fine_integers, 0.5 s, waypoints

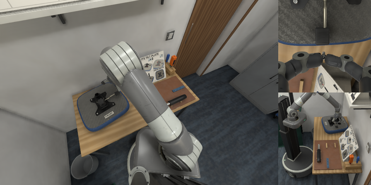R 521 402 189, 5 3 -100, 78 63 6, 3, tips 0 -15 159, 30 105 172, 0 11 161, -30 100 174. Base. Head 5 57. Camera 10 163 931, 54 5 -84, 9 -100 0
52137,40213,18871,13403,28093,777,259,0,-1538,15869,3034,10509,17207,0,1051,16051,-3034,10016,17351,0,0,0,881,10029

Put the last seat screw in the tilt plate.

51830,51229,13777,12960,28245,983,0,0,-1206,15634,3034,11096,16760,0,466,15762,-3034,10046,17336,0,3,4,878,10029
